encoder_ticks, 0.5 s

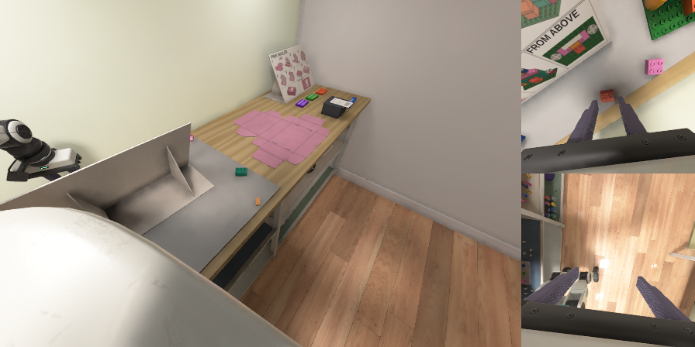R joints 115 79 -87 120 -71 111 -126, 330 -362 307, 0 0 -100, -17 -99 0, 128. L joints 57 105 -95 64 115 -51 4, 190 796 58, 11 15 -98, -79 62 1, 44. Torso joints 393. Base. Head 30 46. Camera 140 40 563, 60 35 -72, 50 -87 0
3358,2951,1057,3415,1238,3313,614,128,2698,3242,962,2775,3358,1469,2096,44,393,0,0,2048,2388,2570

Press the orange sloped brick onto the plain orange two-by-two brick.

3358,2952,1057,3415,1238,3313,613,128,2698,3215,911,2756,3394,1512,2079,44,393,0,0,2048,2387,2570
